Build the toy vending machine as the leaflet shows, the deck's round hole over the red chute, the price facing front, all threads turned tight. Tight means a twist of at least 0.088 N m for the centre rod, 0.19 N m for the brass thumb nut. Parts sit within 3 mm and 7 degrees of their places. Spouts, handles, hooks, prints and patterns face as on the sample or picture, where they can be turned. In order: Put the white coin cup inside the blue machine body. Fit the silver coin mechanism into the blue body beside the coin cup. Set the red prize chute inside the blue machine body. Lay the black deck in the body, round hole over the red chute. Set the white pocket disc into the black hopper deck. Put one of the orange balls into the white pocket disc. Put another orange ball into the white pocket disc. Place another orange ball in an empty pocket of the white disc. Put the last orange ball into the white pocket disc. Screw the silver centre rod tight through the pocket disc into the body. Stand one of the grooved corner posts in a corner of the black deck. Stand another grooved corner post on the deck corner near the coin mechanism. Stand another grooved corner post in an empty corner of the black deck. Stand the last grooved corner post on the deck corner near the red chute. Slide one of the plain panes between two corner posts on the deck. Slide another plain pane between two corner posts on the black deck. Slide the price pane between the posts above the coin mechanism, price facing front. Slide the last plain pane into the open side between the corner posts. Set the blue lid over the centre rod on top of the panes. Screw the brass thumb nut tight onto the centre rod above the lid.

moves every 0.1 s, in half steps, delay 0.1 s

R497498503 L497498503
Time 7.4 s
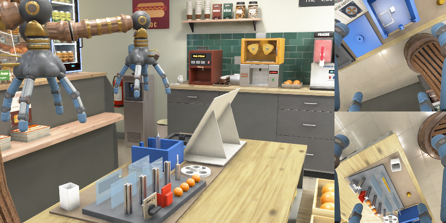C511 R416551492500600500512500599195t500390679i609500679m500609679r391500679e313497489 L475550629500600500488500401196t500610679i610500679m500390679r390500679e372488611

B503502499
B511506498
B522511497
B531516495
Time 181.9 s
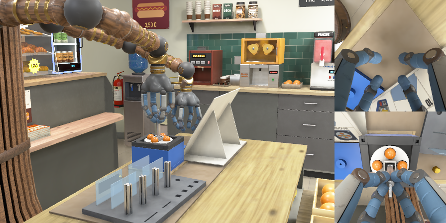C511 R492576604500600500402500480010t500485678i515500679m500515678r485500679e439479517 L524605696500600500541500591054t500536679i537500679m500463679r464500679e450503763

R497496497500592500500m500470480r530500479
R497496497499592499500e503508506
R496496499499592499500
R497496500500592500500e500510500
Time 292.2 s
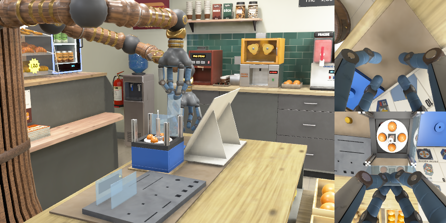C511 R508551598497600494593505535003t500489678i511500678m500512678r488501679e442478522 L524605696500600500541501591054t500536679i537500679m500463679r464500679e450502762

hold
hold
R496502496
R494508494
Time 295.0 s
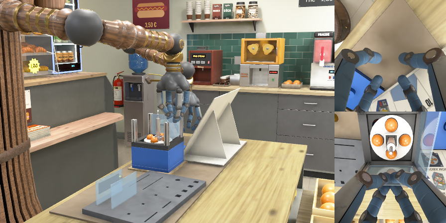C511 R507575596500600498594501535003t500489679i511500678m500512678r488501679e439491519 L524605696500600500541500591054t500536679i537500679m500463679r464500679e450502762

R499506499
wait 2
Rt499513492i481500487m501482488r520496487
Rt500505497i493500496m500494496r507498496
Rt500499500i501500500m500501500r499500500
Rt500499500i501500500m500501500r499500500
Rt500498500i502500500m500501500r499500500
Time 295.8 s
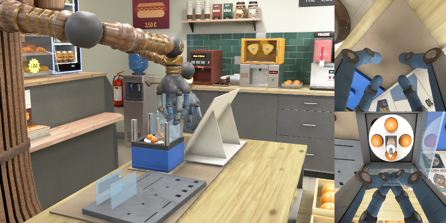C511 R507576596500600498594501535007t500487679i513500679m499514678r486501680e439492519 L524605696500600500541501591054t500536679i537500679m500463679r464500679e450502762

Rt500498499i502500499m501502499r498499499
Rt500494499i506500499m501506499r494499499
Rt500489500i511501500m501511500r489499499
Ri509501501m501509501r491499500
Rt500495500i505500501m500504501r495499500
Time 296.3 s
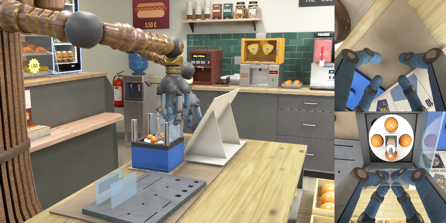C511 R507576596500600498594501535022t500479678i520500678m500521678r480501678e439492519 L524605696500600500541501591054t500536679i537500679m500463679r464500679e450502762

Rm500500501r499499501
R496486499t500501500
R496472496
R490460487
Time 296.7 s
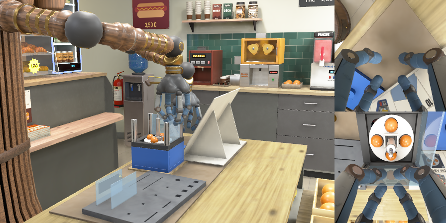C511 R507574596500600498594501535027t500477678i523500679m500523679r477500679e439491518 L524605696500600500541501591054t500536679i537500679m500463679r464500679e450502762

R482456476e490474479
R468460453501502501500
R454468430
R443482413501502501500e443492427
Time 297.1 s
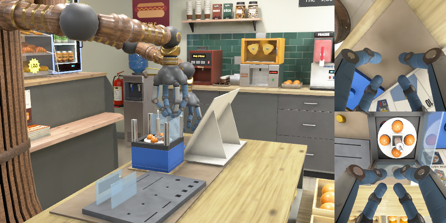C511 R502566589500600498594500534026t500477679i523500679m500523679r477500679e432486508 L524605696500600500541501591054t500536679i537500679m500463679r464500679e450502762

R438498404e433500425
R436512403500502500500e426506427
R436522403500504500500e425510434
R438530404500504503500e420518438
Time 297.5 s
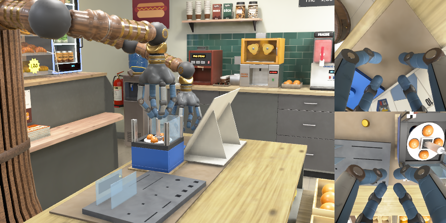C511 R489566568501600499595499532026t500477679i523500679m500523679r477500679e415486491 L524605695500600500541500591054t500536679i537500679m500463679r464500679e450502762

R439532406e417520444
R438536407501502501500e419514451
R438538407500504500500
R438538407
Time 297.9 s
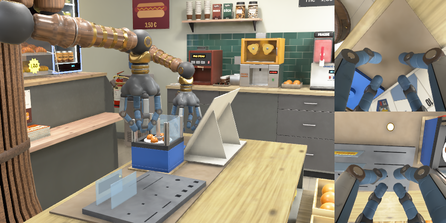C511 R475574547500600500595500530026t500477679i523500679m500523679r477500679e394490478 L524605695500600500541500591054t500536679i537500679m500463679r464500679e450502762

R441538410500502500500e413514465
R442542411500504500500e420508472
R443544416
R453546429499502501500
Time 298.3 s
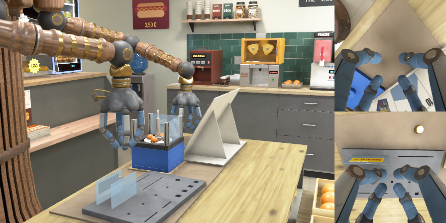C511 R462583527501600500596499528026t500477679i523500679m500523679r477500679e373493471 L524605695500600500541500591054t500536679i537500679m500463679r464500679e450502762

R464548446
R476548467
R487544487500502500500
R496538499
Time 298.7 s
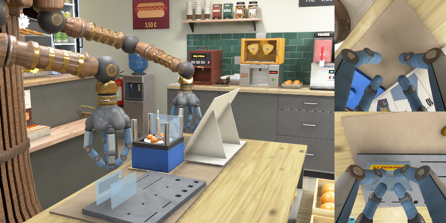C511 R456595516500600500596500527026t500477679i523500679m500523679r477500679e365498470 L524605695500600500541500591054t500536679i537500679m500463679r464500679e450502762

R499532501
R499528501e514512506
R499520501
R497510503
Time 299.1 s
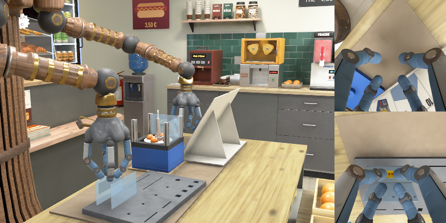C511 R456602516500600500596500527026t500477679i523500679m500523679r477500679e366501471 L524605695500600500541500591054t500536679i537500679m500463679r464500679e450502762

hold
hold
hold
hold
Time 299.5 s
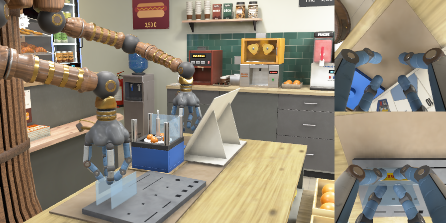C511 R455603516500600500596500527026t500477679i523500679m500523679r477500679e366502471 L524605695500600500541500591054t500536679i537500679m500463679r464500679e450502762

hold
R500498503
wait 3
Rt500504500i495500500m500495500r505500500
hold
Rt500504500i495500500m500495500r506500500
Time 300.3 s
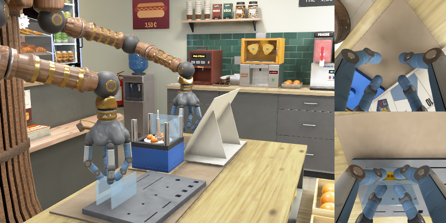C511 R456603517500600500596500527022t500479679i521500679m500521679r479500679e366502471 L524605695500600500541500591054t500536679i537500679m500463679r464500679e450502762

Rt500504500i495500500m500495500r506500499
Rt500504500i495500500m500495500r506500499
Rt500504500i495500500m500495500r506500500
Rt500505500i494500500m500494500r505500500
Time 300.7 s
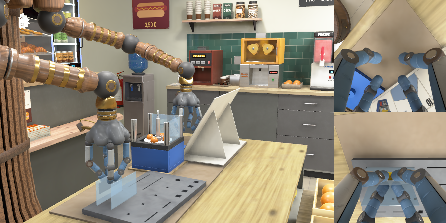C511 R456603517500600500596500527012t500484679i515500679m500515679r485500679e366502471 L524605695500600500541500591054t500536679i537500679m500463679r464500679e450502762

Rt500505500i499500500m500494500r500501500
Rt500503498i494500497m500495497r506500497
Rt500509494i484500490m500485490r516500490
Rt500515490i475500484m500476483r525499484
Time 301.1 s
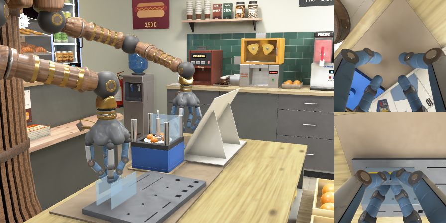C511 R456603517500600500596500527007t500486679i514500680m500513680r487500679e366502471 L524605695500600500541500591054t500536679i537500679m500463679r464500679e450502762

Rt500517489i474501482m500474482r527500482
R497490503
R497476503m501476483
R499460501t500515490i476501484r525499483
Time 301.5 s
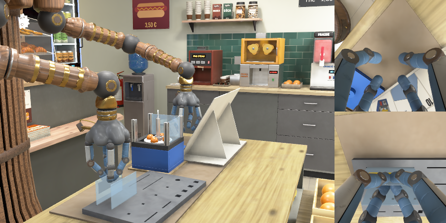C511 R456602517500600500596500527004t500488678i511499678m500511678r489500678e366501471 L524605695500600500541500591054t500536679i537500679m500463679r464500679e450502762

R499442501
R501430510e511462495
R502426525500498500500e518462496
R508426548e535468502
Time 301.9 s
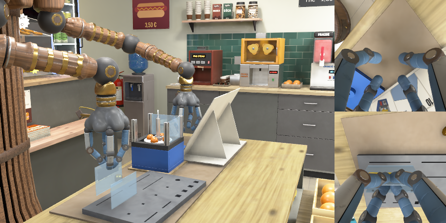C511 R456589518500600500596500527003t500488677i511499678m500511678r489500678e367493469 L524605695500600500541500591054t500536679i537500679m500463679r464500679e450502762

R514430572501498501500e551474506
R518434591503498500500e568480515
R518440602503498500500e576486521
R518444605503498500500e580488525
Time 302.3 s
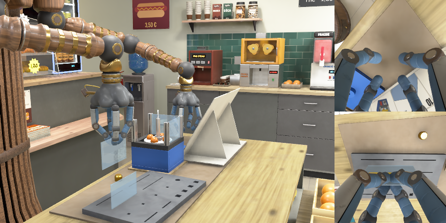C511 R459574535501600501596499528003t500488677i511499678m500511678r489500678e379488472 L524605695500600500541500591054t500536679i537500679m500463679r464500679e450502762

R520446606501496499500e586486531
R520448606501496499500i476502484r525498483e589488537
R520450606504498499500e588484542
R520450606504498499500
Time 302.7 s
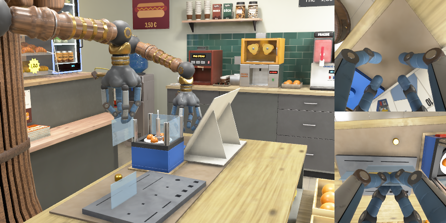C511 R464562558501600502595498531003t500488677i511499678m500511678r489500678e398484479 L524605695500600500541500591054t500536679i537500679m500463679r464500679e450502762

R520450606
R521456608503496500500e591486562
R521462611503496500500e589488569
R521470608504496499500e581490569
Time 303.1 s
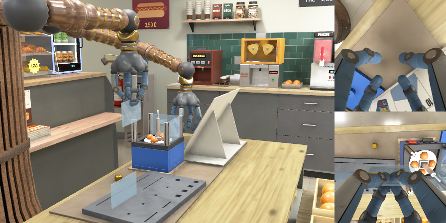C511 R470552582502600503595498532003t500488677i511499678m500511678r489500678e418480493 L524605695500600500541500591054t500536679i537500679m500463679r464500679e450502762

R520482604
R516494591503498497500
R513502574
R506510550
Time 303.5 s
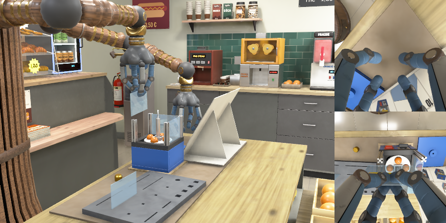C511 R474549605502600505594496534003t500488677i511499678m500511678r489500678e432480507 L525605696500600500541500591054t500536679i537500679m500463679r464500679e450502762

R502514525i476503484
R498512510503498500500
hold
R497500497501500499500
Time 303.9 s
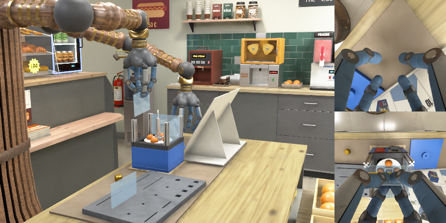C511 R475551610502600505594496535003t500488677i511499678m500511678r489500678e434482510 L524605696500600500541500591054t500536679i537500679m500463679r464500679e450502762

hold
hold
hold
R497498497
R496498496
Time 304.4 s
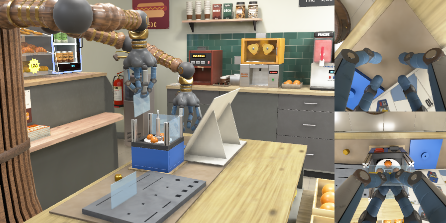C511 R476551610503600506594496535003t500488677i511499678m500511678r489500678e434482510 L524605696500600500541501591054t500536679i537500679m500463679r464500679e450502762

R496498496
Re501494501
hold
hold
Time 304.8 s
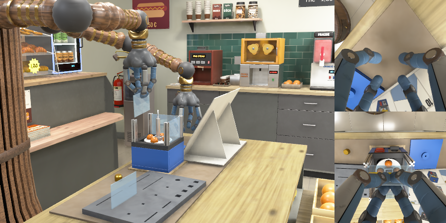C511 R475551610503600506594496535003t500488677i511499678m500511678r489500678e434481509 L524605696500600500541501591054t500536679i537500679m500463679r464500679e450502762

R499504499
R497506497t499515490i476504484m501476484r525497483
R497510497
R497512497
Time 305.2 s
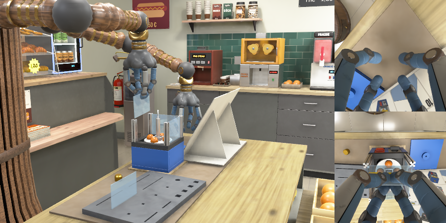C511 R475553610503600506594496535003t500488677i511499678m500511678r489500678e434482509 L524605696500600500541501591054t500536679i537500679m500463679r464500679e450502762

R496508496
R494502494
R496506496
R497514497
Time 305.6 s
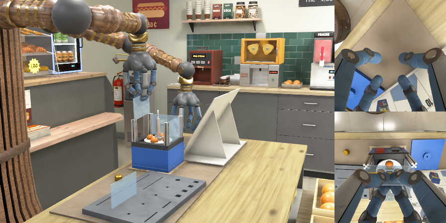C511 R475555609503600506594496535003t500488677i511499678m500511678r489500678e433483509 L524605696500600500541500591054t500536679i537500679m500463679r464500679e450502762

R500516506493500501500
R503512511487498504500
R501506510490498504500
hold
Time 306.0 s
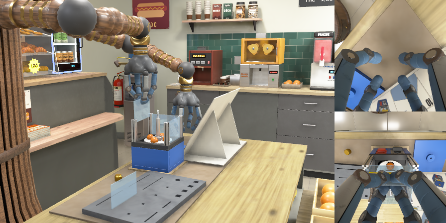C511 R476558611500600500593500536003t500488677i511499678m500511678r489500678e437483514 L525605696500600500541500591054t500536679i537500679m500463679r464500679e450502762

R497498497
hold
hold
hold
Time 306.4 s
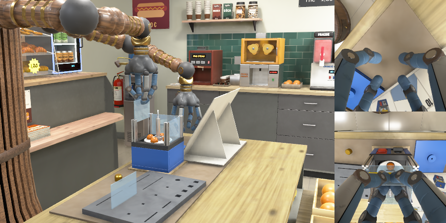C511 R476558611500600499593500536003t500488677i511499678m500511678r489500678e437483514 L524605695500600500541500591054t500536679i537500679m500463679r464500679e450502762

R499508499
R497520500
R496534499e501514504
R497544497
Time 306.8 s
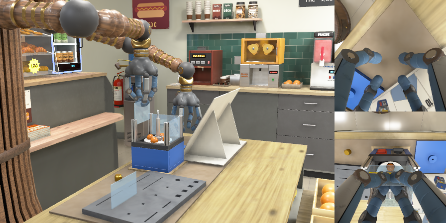C511 R476563611500600499593500536003t500488677i511499678m500511678r489500678e437485515 L524605696500600500541501591054t500536679i537500679m500463679r464500679e450502762

R497546497
R496546499
R496540499
R497534497t499515490i477505484r525496483
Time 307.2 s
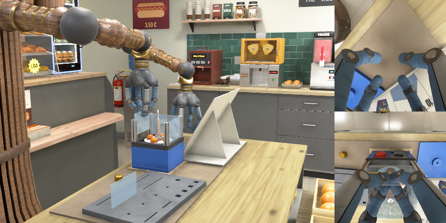C511 R476573611500600499593500536003t500488677i511499678m500511678r489500678e437491515 L524605696500600500541500591054t500536679i537500679m500463679r464500679e450502762

R499522499
R499512499
R496506499
hold
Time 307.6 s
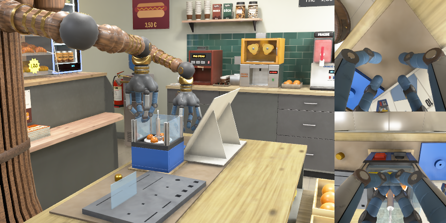C511 R476576611500600499593500536003t500488677i511499678m499511678r489500678e436493515 L524605696500600500541501591054t500536679i537500679m500463679r464500679e450502762

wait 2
Rt499508496i488503493m501487493r513498493
Rt500500501i499500500m500499500r501500500
Rt500499500i501500500m500501500r499500500
Rt500499499i501500499m500501499r499500499
Rt500498499i502501499m500502499r498499499
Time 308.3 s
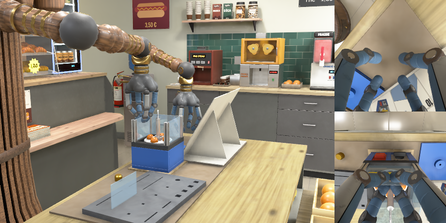C511 R476576611500600499593500536007t500486678i513499679m499513679r487500679e436493515 L524605696500600500541501591054t500536679i537500679m500463679r464500679e450502762

Rt500497499i503501499m500502499r498499499
Rt500491500i510501500m501510500r490499500
Rt500489501i511501501m501511500r489499500
Rt500494501i508501501m501508501r492500501
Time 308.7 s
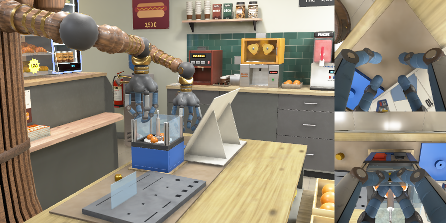C511 R476577611500600499593500536018t500480677i518500677m499517678r482500678e436494515 L524605696500600500541501591054t500536679i537500679m500463679r464500679e450502762

Rt500499501i503500501r497500501
R497490500t500502501m500500501
R499478499e504484501
R497466491
